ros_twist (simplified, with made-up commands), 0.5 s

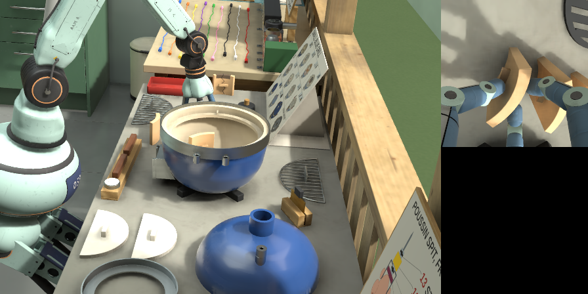R 390 155 66, 16 0 -99, 93 -33 15, 26, tips 0 -21 146, 18 11 146, -18 11 146. Base. Camera 482 -1634 901, -1 89 -46, 100 5 6

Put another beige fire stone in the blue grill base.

twist: {linear: {x: 0.000, y: 0.000, z: 0.000}, angular: {x: 0.00, y: 0.00, z: 0.00}}
gripper: {position: 0.009}
thumb: {thumb_x: 0.000, thumb_y: 0.020, thumb_z: -0.004}
index: {index_x: -0.020, index_y: -0.013, index_z: -0.004}
middle: {middle_x: 0.016, middle_y: -0.010, middle_z: -0.004}
cmd_vel: {linear: {x: 0.000, y: 0.000}, angular: {z: 0.000}}
